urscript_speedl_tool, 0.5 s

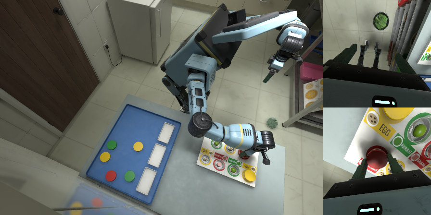R 474 955 259, 0 100 0, -89 0 -46, 57. L 620 754 666, 0 100 0, -52 0 -85, 110. Base. Camera 1009, 0 86 50, 100 0 0

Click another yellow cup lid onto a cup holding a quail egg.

speedl(in_tool([-0.001, 0.000, -0.020, 0.00, 0.01, 0.00]), a=5) # right
rq_move(97) # right
speedl(in_tool([0.000, 0.000, 0.000, 0.00, 0.00, 0.00]), a=5) # left
rq_move(0) # left
set_base([0.000, 0.000, 0.000])
